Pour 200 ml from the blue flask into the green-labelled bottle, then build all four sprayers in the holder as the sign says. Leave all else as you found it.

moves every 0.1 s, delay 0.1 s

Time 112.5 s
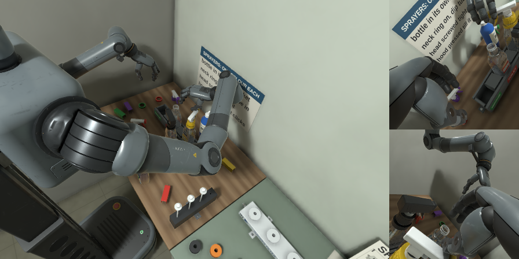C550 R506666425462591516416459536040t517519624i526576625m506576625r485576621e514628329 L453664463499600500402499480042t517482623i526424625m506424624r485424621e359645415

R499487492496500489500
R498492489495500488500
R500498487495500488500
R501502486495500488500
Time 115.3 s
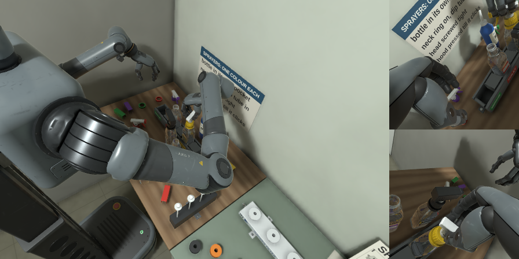C550 R508671412500600500410500544015t517530624i525563625m506561625r486559622e520625317 L453664463499600500402499480042t517482623i526424625m506424624r485424621e359645415

R500500500t502524491i499487496m500496497r500497499
Rt504536484i498481493m500493496r500497499
Rt504536482i498479491m500490495r500495498
Rt504535483r501494497
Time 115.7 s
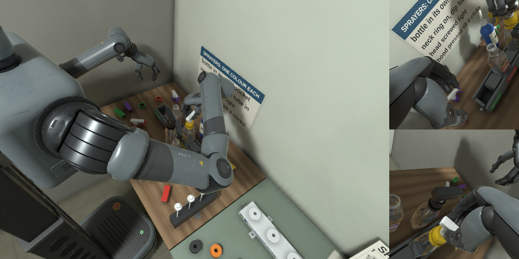C550 R508671412500600500410500544012t517533623i525562624m506561624r486559622e520625317 L453664463499600500402499480042t517482623i526424625m506424624r485424621e359645415

hold
hold
R500499500500509500500m500490496
R500499500500518500500
R500500499500521500500
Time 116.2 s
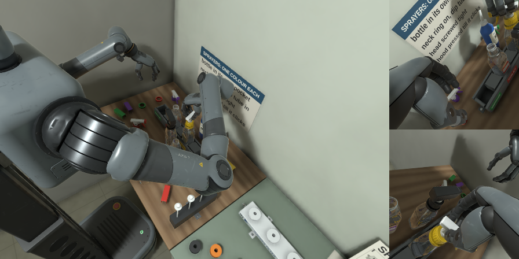C550 R508671412500600500415500552011t517534623i525562624m506561624r486559621e520625316 L453664463499600500402499480042t517482623i526424625m506424624r485424621e359645415

R500500499500521499500
R500500500500522499500
R500500500500522500500
R500499500500521500500
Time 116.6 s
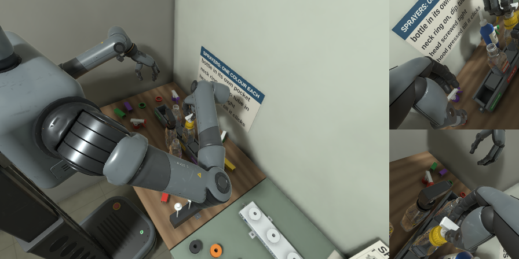C550 R508671412500600499435501576011t516533623i525561624m506561624r486560621e518628308 L453664463499600500402499480042t517482623i526424625m506424624r485424621e359645415

R501499500500521500500
R501500500501522500500t507535483i499482493r501492497
R501500500501522500500
R501499500500522500500
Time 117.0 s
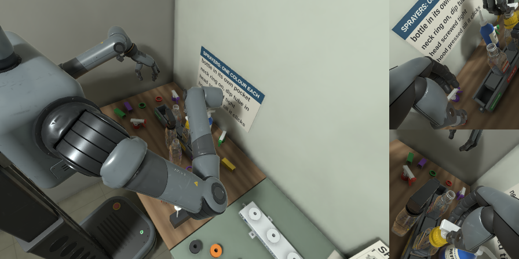C550 R508671412500600500462500592011t513532623i525558623m506561624r486564622e516630302 L453664463499600500402499480042t517482623i526424625m506424624r485424621e359645415

R501499501499522500500t511537483i499486494r501489496
R501499501500517500500
R501499500500512500500t514538482i499489495r501487495
R502499500500510500500
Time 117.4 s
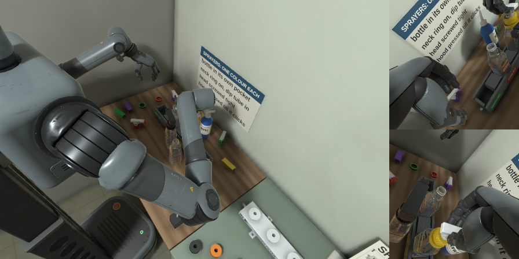C550 R508671412500600500486500599011t510531623i524556623m506562625r486567622e512634299 L453664463499600500402500480042t517482623i526424625m506424624r485424621e359645415

R502500500500509500500
R502499500499509500500t516539482i499490496r501487495
R501500500500498500500
Rt518539481r501487495
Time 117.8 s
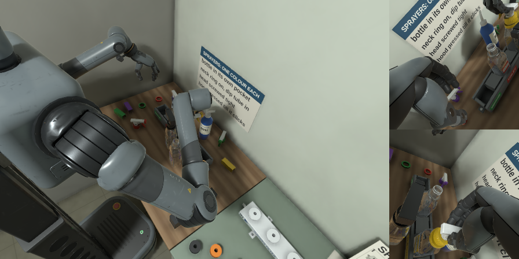C550 R507671412500600500494500600011t510531623i524556623m506562625r486568622e511636299 L453664463499600500402500480042t517482623i526424625m506424624r485424621e359645415

hold
R501500500i499489495m500489495r501490496
hold
R501500500500498500500t509521494i500494498m500494498r500495498
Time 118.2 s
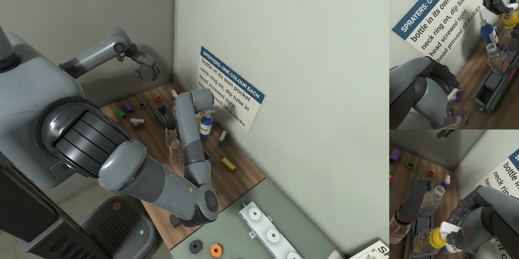C550 R508671412500600501489499599011t512531623i524556623m506562625r486567621e512635299 L453664463499600500402499480042t517482623i526424625m506424624r485424621e359645415

R501500500500491500500t500499500i500499500m500499500r500499500
R501500500500486500500i500501500m500501500r500501500
R500500500500484500500t500499500i500501500m500502500r500502500
R500500500500483500500t500499500i500502500m500503500r500504500
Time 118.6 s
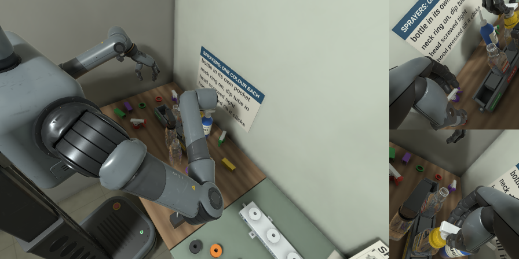C550 R508671412500600501473499596015t511529623i525558624m506562625r486567621e514633300 L453664463499600500402499480042t517482623i526424625m506424624r485424621e359645415

R499500500500483500500t500498500i500502500m500503500r500504500
R499500500500487500500t503494500i501507500m500505500r500505500 L499500500
R499500500500493500500t504496500i501508500m500503500r500502500
Rt504499500r500499500
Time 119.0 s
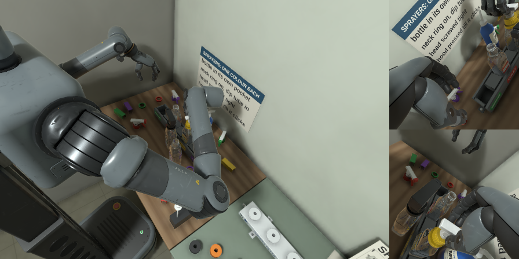C550 R508671412501600501453500588024t513525624i525564624m506567625r485572621e517629302 L453664463499600500402499480042t517482623i526424625m506424624r485424621e359645415

R500500499r500496500
Ri500501501
R500494500t501501500 L501499493500502500500
R500483500r500499500 L502500482500506500500
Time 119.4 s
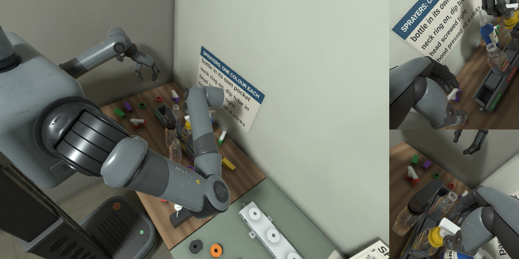C550 R508671412501600501452500588027t516525623i525568625m506568625r485569621e517629303 L453664462499600500402499480042t517482623i526424625m506424624r485424621e359645415

R508477496499504500500t501494500i501505500m500506500r500505500 L502500468500510500500
R522480488499510500500t500490500i501510500m500511500r499510500 L502500455500514500500
R534491481500515501500t500491500 L503500447500517500500
R541504476500517501500 L503500444500518500500
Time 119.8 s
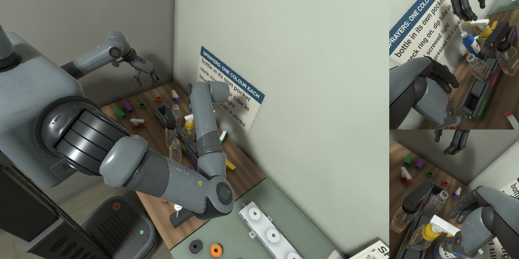C550 R514663409501600500461500592040t517519624i526575625m506576625r485576621e519626300 L454664447500600501400500497042t517482623i526424625m506424624r485424621e356646412

R544514475500518500500 L504500444500517500500
R545519476500518500500 L503500445499517500500
R544522477500518500500 L503500445499518500500
R541523478500518499500 L503501446499518501500e503504494
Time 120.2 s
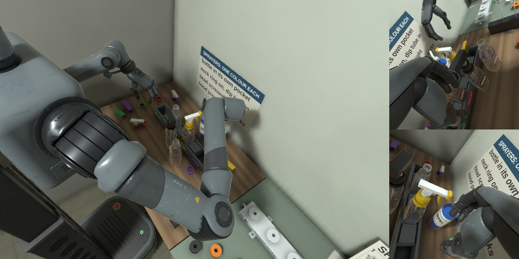C550 R533669398499600501487499599046t517515624i526578625m506579625r485579621e518625289 L455664423500600501403500523042t517482623i526424625m506424624r485424621e353648408

R539528478500518499500 L503501445499518501500
R537532479500518500500 L504500444499517500500
R532537482500518500500 L504501445500517500500
R527542485500518500500 L503502446500517500500
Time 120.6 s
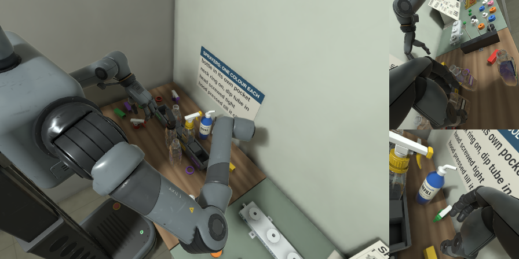C550 R549682389499600501514499599046t517515624i526578625m506579625r485579621e514627283 L457664399499600501412499547042t517482623i526424625m506424624r485424621e355649406

R520547488499518500500 L503503446499518500500
R514549492500518499500 L503504445499518500500e517506495
R508544496500516499500 L503507446499518500500e518506493
R503534498500512499500 L503510448499517500500e518505494
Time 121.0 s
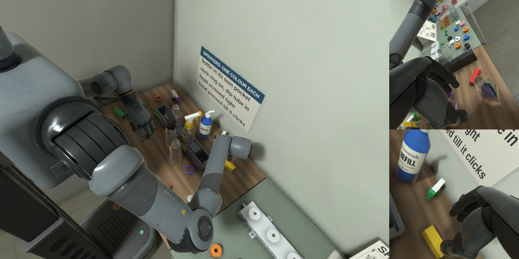C550 R558702385499600501540500592046t517515624i526578625m506579625r485579621e507635284 L458666375499600501428499569042t517482623i526424625m506424624r485424621e361651405

R500522500500507499500 L502515459499514500500e513504495
R499510500500503500500 L501521478500508500500
L500519493500503500500
R499499501 L499510499
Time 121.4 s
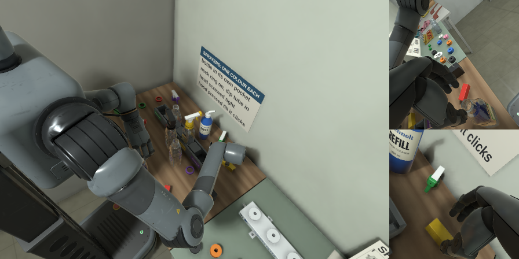C550 R558709384499600501548500588046t517515624i526578625m506579625r485579621e503640288 L459673361499600501440499580042t517482623i526424625m506424624r485424621e367652403

hold
hold
hold
R500500500 L501506500499500499500
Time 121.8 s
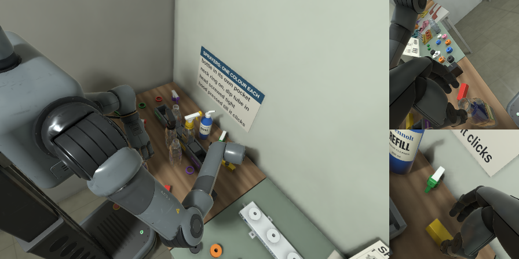C550 R558709384499600501548500588046t517515624i526578625m506579625r485579621e502641288 L459675361499600501441499580042t517482623i526424625m506424624r485424621e366652403

L501514500
L500521500
L500523501t500498500i500502500m500503500r500503499
L500521500t500497500m500501500
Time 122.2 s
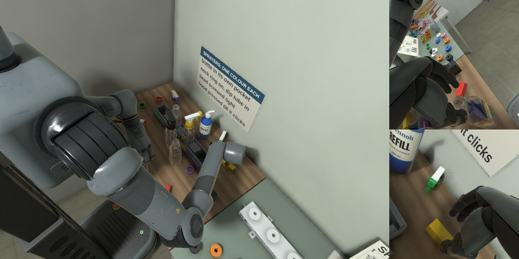C550 R558709384499600501548500588046t517515624i526578625m506579625r485579621e502641288 L459681361500600500441500580041t517482623i526424625m506424624r485424621e364653402

L500516500t500491499i500505499m500502499
L499509500t500499500i500501500m500501500r500501500
Lt500493499i500504500m500503500
Lt500503501i500499501m500501501
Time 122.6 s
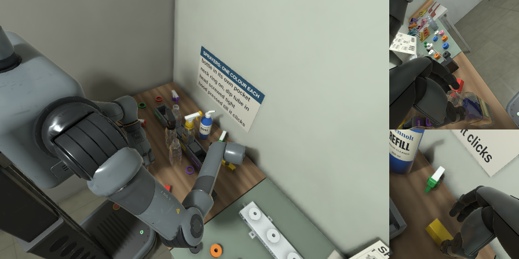C550 R558709384499600501548500588046t517515624i526578625m506579625r485579621e502641288 L459687361500600500441500580034t517477623i526428624m506427624r485426621e362653402

Lt500500501i500501500m500502500r500502500
Lt500496501i499506500m500506500r501508500
Lt500488500i499512500m500512500r501511500
Lt500492500i499509500m500509500
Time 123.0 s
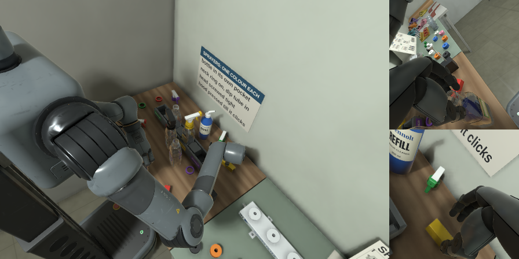C550 R558709384499600501548500588046t517515624i526578625m506579625r485579621e502641288 L459687361500600500441500580026t517474624i525432625m506431625r485432621e362653402

Lt500496498i500501499m500500499r500504500
Lt501488496i500501498m500500498
Lt502481493i500506497m500503497
Lt502483495i499508498m500505498
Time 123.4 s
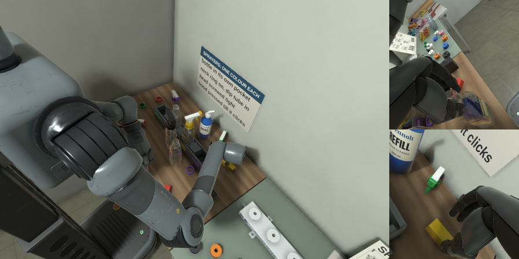C550 R558709384499600501548500588046t517515624i526578625m506579625r485579621e502641288 L459687361500600500441500580019t517470623i525435624m506433624r486438621e362653402

Lt501490497i499507498r500501500
Lt501491498
hold
hold
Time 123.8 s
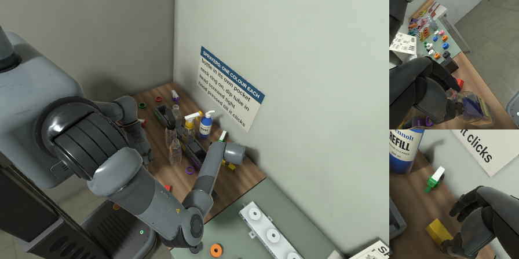C550 R558709384499600501548500588046t517515624i526578625m506579625r485579621e502641288 L459687361500600500441500580019t517469623i525435624m506433624r486438621e362653402

L500489500
L501478504
L503473518500499500500t502488497m500506499e505498508
L504475535500498500500e504495512
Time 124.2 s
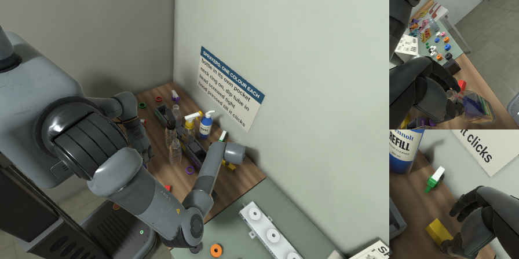C550 R558709384499600501548500588046t517515624i526578625m506579625r485579621e502641288 L459681363500600500441500580019t517470623i525435624m506433624r486438621e363652403

L506480545500497500500t502486496i499507498m500506498
L507484550500497500500t502484495i499509498m500507497
L506487551500497500500t502483495
L506489550500496501500i499510497m500507497r500501500
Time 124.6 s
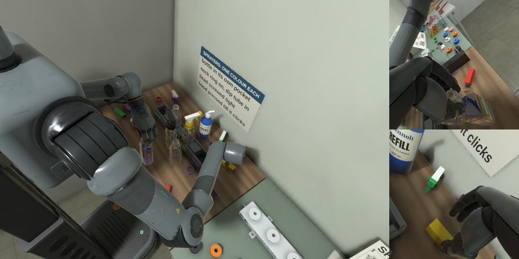C550 R558709384499600501548500588046t517515624i526578625m506579625r485579621e502640288 L462673382500600500437500578018t517469623i525436624m506434624r486438621e364649409

L506490550500496501500
L507491551501497500500e506492514
L507491552501497500500
L507491551500497500500
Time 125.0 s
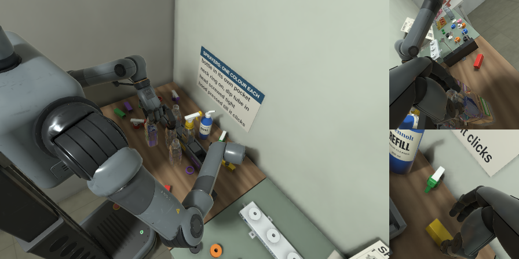C550 R558709384499600501548500588046t517515624i526578625m506579625r485579621e502640288 L465669404500600500433500575018t517469623i525436624m506434624r486439621e366645417

L506492551500496500500
L506492551501496500500
L506493551501497500500
L507493551501497500500
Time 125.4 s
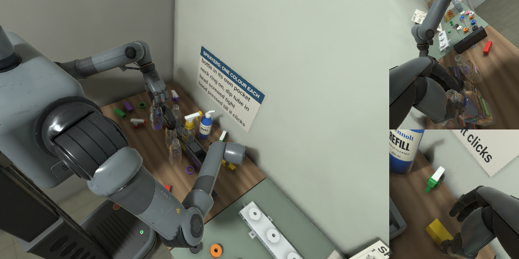C550 R558709384499600501548500588046t517515624i526578625m506579625r485579621e502640288 L468666426500600500430500571018t517469623i525436624m506434624r486439621e370640424

L507495551501496500500
L506497551501496500500
L505501549500497500500
L505505545500497500500
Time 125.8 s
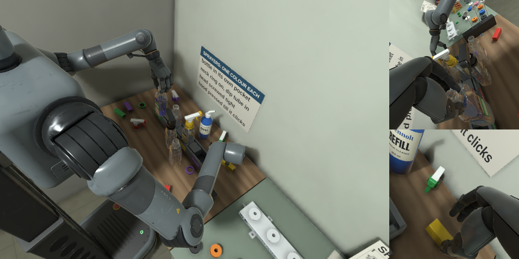C550 R558709384499600501548500588046t517515624i526578625m506579625r485579621e502640288 L471665448499600500426499567018t517469623i525436624m506434624r486439621e376634430

L504513528
L502517511
L500512501
L499504499
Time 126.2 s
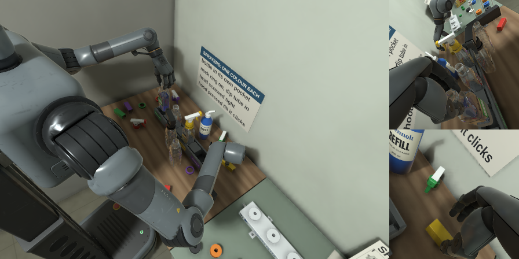C550 R558709385499600501548500588046t517515624i526578625m506579625r485579621e502640288 L472671459499600500425499566018t517469623i525436624m506434624r486439621e381631433

hold
hold
hold
hold
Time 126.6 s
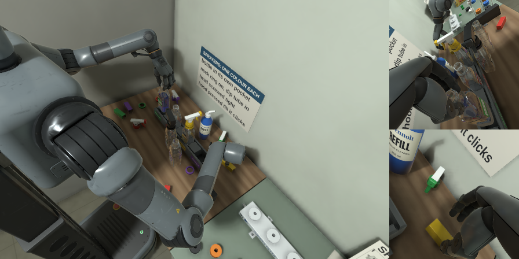C550 R558709384499600501548500588046t517515624i526578625m506579625r485579621e502640288 L472671459499600500425499566018t517469623i525436624m506434624r486439621e381631433

hold
hold
hold
hold
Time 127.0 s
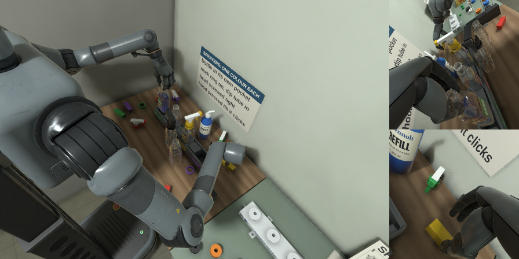C550 R558709384499600501548500588046t517515624i526578625m506579625r485579621e502640288 L472671459499600500425499566018t517469623i525436624m506434624r486439621e381631433

hold
hold
L499500500501500499500
L498501500502499497500
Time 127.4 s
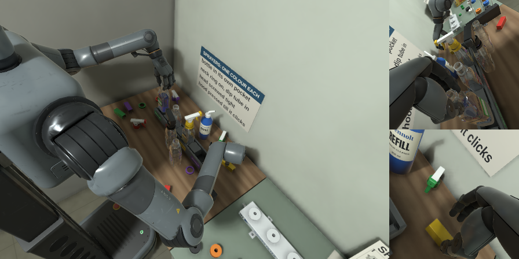C550 R558709384499600501548500588046t517515624i526578625m506579625r485579621e502640288 L472671459499600501425499566018t517469623i525436624m506434624r486439621e381631433

L497503500503499497500
L498504500
L499505500
L500504500
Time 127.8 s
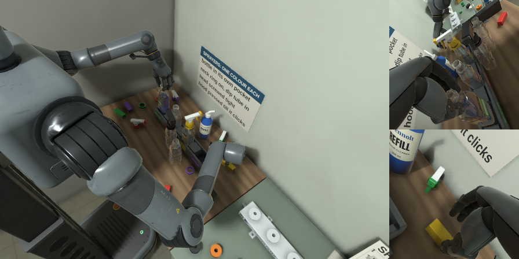C550 R558709384499600501548500588046t517515624i526578625m506579625r485579621e502640288 L471673459502600504424499565018t517469623i525436624m506434624r486439621e379633432

L501504500
L500505499
L500504499
hold
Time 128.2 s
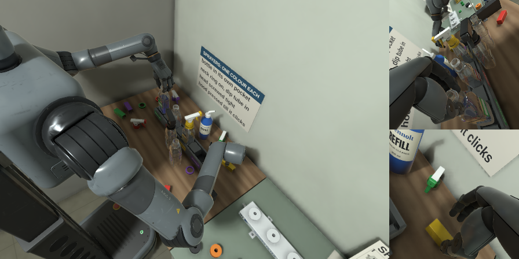C550 R558709384499600501548500588046t517515624i526578625m506579625r485579621e502640288 L471675459502600503424500565018t517469623i525436624m506434624r486439621e379633431

L500500500
hold
hold
hold
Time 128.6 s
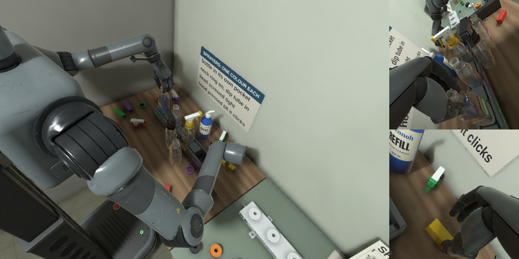C550 R558709384499600501548500588046t517515624i526578625m506579625r485579621e502640288 L471676459502600503424500565018t517469623i525436624m506434624r486439621e379633431

hold
hold
hold
L500505500
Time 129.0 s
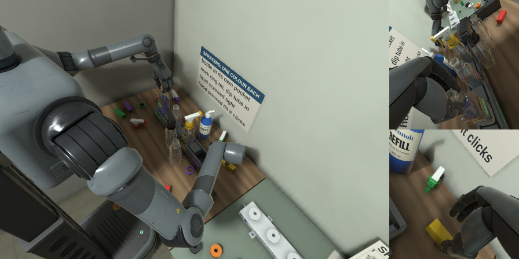C550 R558709384499600501548500588046t517515624i526578625m506579625r485579621e502640288 L471676459502600503424500565018t517469623i525436624m506434624r486439621e379633431

L500511500
L499514500
L500514500
L500514499
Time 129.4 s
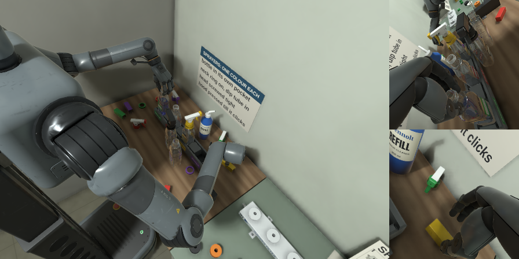C550 R558709384499600501548500588046t517515624i526578625m506579625r485579621e502640288 L471681459502600503424500565018t517469623i525436624m506434624r486439621e379634430

L499513499t501487496i500506498m500506498
Lt500495499i500502500m500502500
L500501500t500501500i500499500m500499500r500499500
Lt500501500i500499500m500499500r500498500
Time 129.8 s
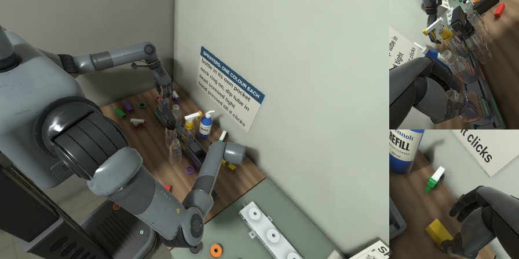C550 R558709384499600501548500588046t517515624i526578625m506579625r485579621e502640288 L471685459502600503424500565019t517470623i525435624m506433625r486439621e380635429

Lt500502500i500498500m500498500r500497500
Lt500502500i500498500m500498500r500497500
Lt500507500i501494500m500494500r499493500
Lt501509500r499490500
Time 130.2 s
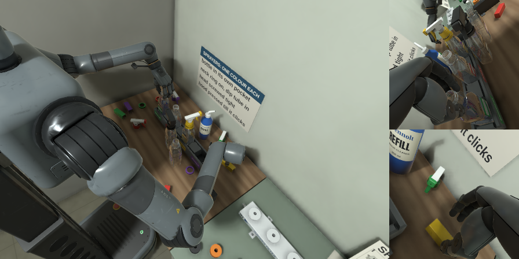C550 R558709384499600501548500588046t517515624i526578625m506579625r485579621e502640288 L471685459502600503424500565025t516473624i525433624m506431625r486436621e380635429

Lt501506500m500498500
Lt500502500i500498500
hold
hold
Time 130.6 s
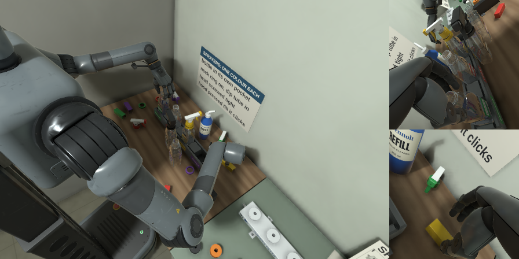C550 R558709384499600501548500588046t517515624i526578625m506579625r485579621e502640288 L471685459502600503424500565036t517480624i526428624m506427625r485427621e380635429

R500506500500500499500 L500489500
R500513500 L499478500t500502500i500497500m500497500r500498500
R499519500 L498475501t500508500i501492500m500491500r499492500
R499521500t500503500i500497500m500497500r500497500 L497480502500500501500t500511500i501489500m500489500r499490500
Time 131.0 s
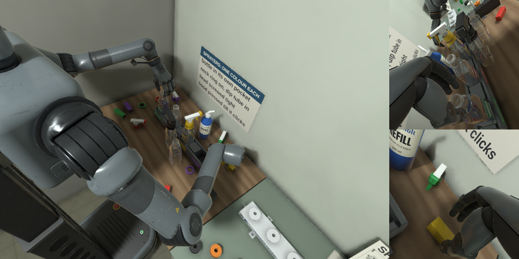C550 R558713384500600501548499588046t517515624i526578625m506579625r485579621e502641289 L471679459503600504424500565038t517481624i526426624m506426625r485425621e379634430

R500519500t501507499m500498499 L498488501
R500514501t500502500m500498500r500498500
R500508500m500499500r500499500
hold
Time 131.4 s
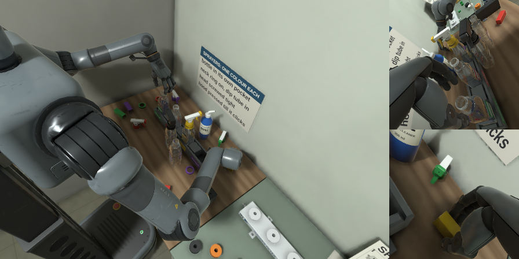C550 R558720385500600501548499588040t517519623i526576625m506576625r485576621e501643292 L470675459502600504424499565058t517491624i527416624m506416625r484417621e378633431

hold
Rt500502500i500496500m500497500r500497500
Rt500505500i499494500m500495500r500495500
Ri499494500m500495500r500495500
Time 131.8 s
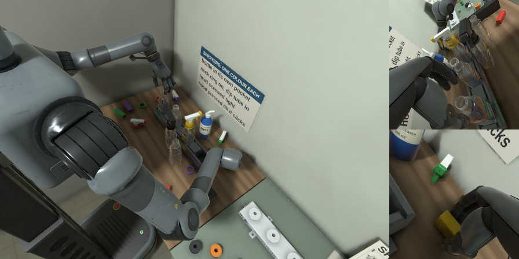C550 R558720385500600501548499588038t517519624i526573625m506574625r485574621e500643292 L470675459502600504424499565058t517491624i527416624m506416625r484416621e378633431

Rt500504500i499494500m500495500r500495500
Rt500504500i499494500m500495500r500495500
Rt500504500i499494500m500495500r500495500
Rt500499500i500498500m500495500r500495500
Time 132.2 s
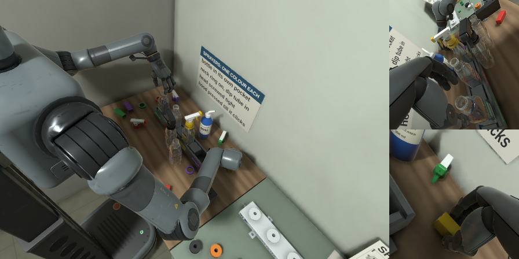C550 R558720385500600501548499588027t517524624i525566625m506568625r486568621e500643292 L470675459502600504424499565058t517491624i527416624m506416625r484416621e378633431

Rt500499500m500495500r500495500
Rm500495500r500495500
Rm500495500r500495500
Rm500495500r500494500
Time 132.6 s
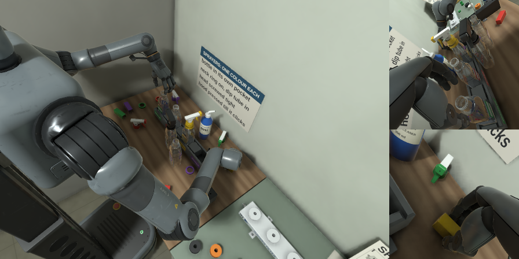C550 R558720385500600501548499588024t516523624i525565625m506562625r486562621e500643292 L470675459502600504424499565058t517491624i527416624m506416625r484416621e378633431

Rm500497500r500494500
Rt501517496i499490497m500497498r500497500
Rt503531490i499483494m500493496
Rt505540483i498478491m500490494
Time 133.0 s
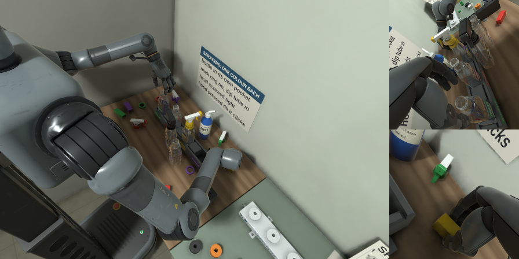C550 R558720385500600501548499588021t516524623i525563625m506560625r487556621e500643292 L470675459502600504424499565058t517491624i527416624m506416625r484416621e378633431

Rt505538485m500489495r500495498
Ri498478491m500487494r501492496
hold
hold
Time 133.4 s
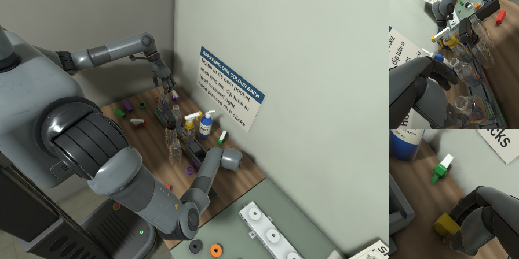C550 R558720385500600501548499588019t516526623i525563624m506560624r487557621e500643292 L470675459502600504424499565058t517491624i527416624m506416625r484416621e378633431

Rt505538484m500488495r500494498
hold
hold
hold
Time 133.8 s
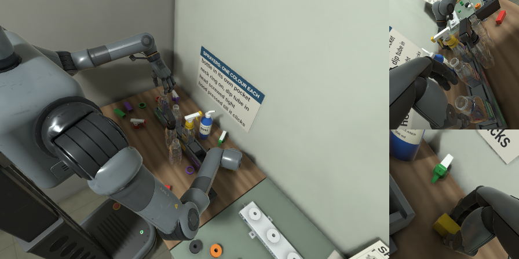C550 R558720385500600501548499588019t516526623i525563624m506560625r487557621e500643292 L470675459502600504424499565058t517491624i527416624m506416625r484416621e378633431

hold
hold
hold
R500489500500499500500
